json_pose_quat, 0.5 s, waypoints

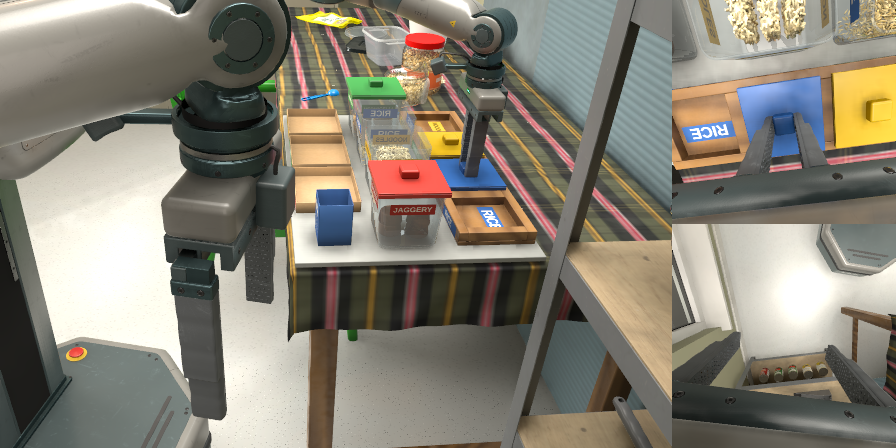R 547 -442 245, 0 0 -100, 0 100 0, 128. L 767 317 65, 0 0 -100, -27 96 0, 29. Base. Camera 682 -825 607, -12 84 -52, 98 17 4
{"right": {"position": [0.547, -0.442, 0.245], "rotation": [0.001, 0.000, -1.000, -0.001], "gripper": 0.128}, "left": {"position": [0.767, 0.317, 0.065], "rotation": [0.002, 0.136, -0.991, -0.002], "gripper": 0.029}, "base": [0.000, 0.000, 0.000]}

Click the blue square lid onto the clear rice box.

{"left": {"position": [0.753, 0.327, 0.139], "gripper": 0.024}}
